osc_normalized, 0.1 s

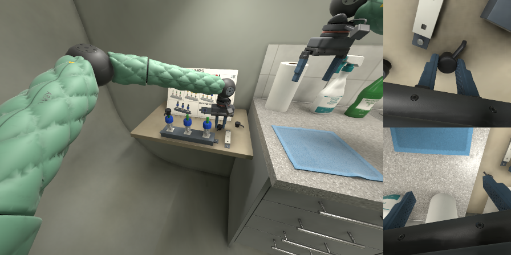R 599 -487 302, 0 0 -100, 0 100 0, 110. L 715 -212 24, 0 0 -100, 18 98 0, 28. Camera 149 -13 426, 81 -6 -58, -8 -100 0

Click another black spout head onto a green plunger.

[0.000, 0.000, 0.000, 0.000, 0.000, 0.000, -1.00, -0.005, 0.001, 0.044, 0.000, 0.000, 0.000, 0.66]
